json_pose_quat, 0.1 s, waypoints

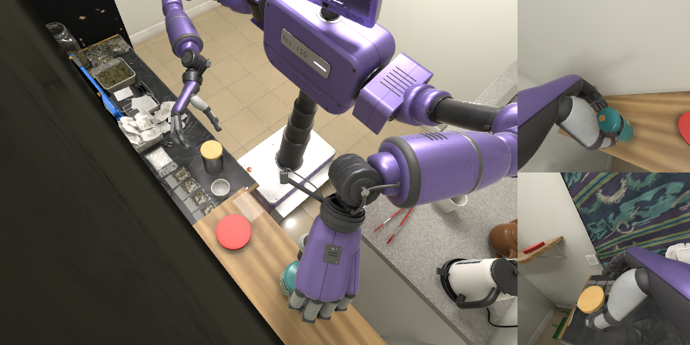R 580 -133 218, 3 82 -58, 100 -4 1, 134, tips 27 2 218, 37 162 220, 7 162 220, -22 163 213, -47 161 189. L 733 568 508, 2 1 -100, -80 -61 -2, 81, tips 26 -28 218, 37 -136 219, 7 -136 219, -22 -129 213, -48 -133 191. Camera 911 526 1290, -34 -30 -89, -75 66 6
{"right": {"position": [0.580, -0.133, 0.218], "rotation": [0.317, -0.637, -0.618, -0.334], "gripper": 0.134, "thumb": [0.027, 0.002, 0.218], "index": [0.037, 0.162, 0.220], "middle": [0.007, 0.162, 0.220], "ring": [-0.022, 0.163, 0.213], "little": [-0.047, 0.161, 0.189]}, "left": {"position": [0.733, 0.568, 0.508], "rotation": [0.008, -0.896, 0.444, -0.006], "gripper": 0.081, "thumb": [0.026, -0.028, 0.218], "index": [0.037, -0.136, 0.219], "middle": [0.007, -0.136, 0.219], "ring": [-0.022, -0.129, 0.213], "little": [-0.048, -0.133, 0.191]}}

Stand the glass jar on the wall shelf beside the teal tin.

{"right": {"position": [0.580, -0.119, 0.195], "rotation": [0.321, -0.635, -0.619, -0.334], "gripper": 0.124, "thumb": [0.027, 0.014, 0.219], "index": [0.037, 0.156, 0.220], "middle": [0.007, 0.159, 0.220], "ring": [-0.022, 0.158, 0.213], "little": [-0.048, 0.160, 0.189]}, "left": {"position": [0.730, 0.566, 0.488], "rotation": [0.043, -0.895, 0.444, -0.021], "gripper": 0.067, "thumb": [0.027, -0.056, 0.214], "index": [0.036, -0.119, 0.217], "middle": [0.007, -0.126, 0.217], "ring": [-0.022, -0.130, 0.213]}}
